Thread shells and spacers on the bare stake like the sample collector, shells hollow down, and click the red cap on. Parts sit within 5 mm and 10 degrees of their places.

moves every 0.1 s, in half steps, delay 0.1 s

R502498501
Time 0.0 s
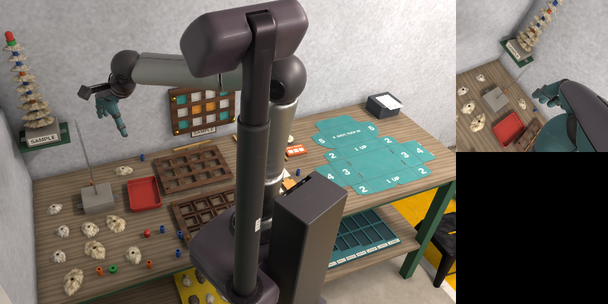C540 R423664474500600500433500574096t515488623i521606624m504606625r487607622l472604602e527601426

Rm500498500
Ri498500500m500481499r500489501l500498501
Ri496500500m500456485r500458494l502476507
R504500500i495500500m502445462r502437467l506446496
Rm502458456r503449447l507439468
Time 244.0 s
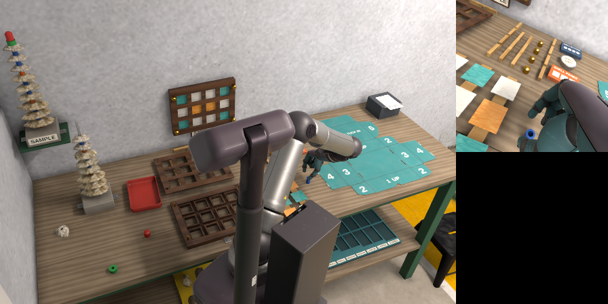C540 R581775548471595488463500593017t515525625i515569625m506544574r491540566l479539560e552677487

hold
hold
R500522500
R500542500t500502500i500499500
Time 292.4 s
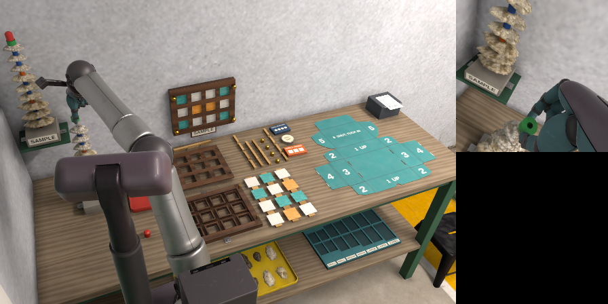C540 R378691520484598493463500593009t515531624i515564625m507545563r490542556l478541551e457658433

hold
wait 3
R504498497
hold
hold
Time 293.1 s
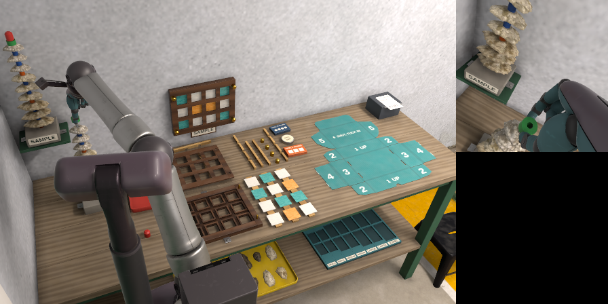C540 R378692520484598494463500593009t515531624i515565625m507545563r490542556l478541551e457658433

hold
R504516499
R504532499
R504538499
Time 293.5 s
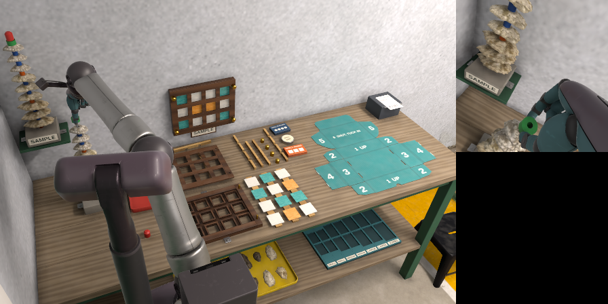C540 R378693520484598494463500593009t515531624i515565626m507545563r490542556l478541551e457658432

R504530499
R504518499
hold
hold
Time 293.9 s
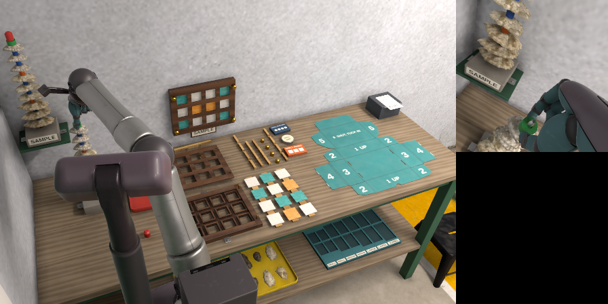C540 R378697520484598494463500593009t515531624i515565626m507545563r490542556l478541551e458658432

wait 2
Rt500507498i501492498
Rt499500500i500499500
Rt500498500i500502500
Rt500496500i500504500
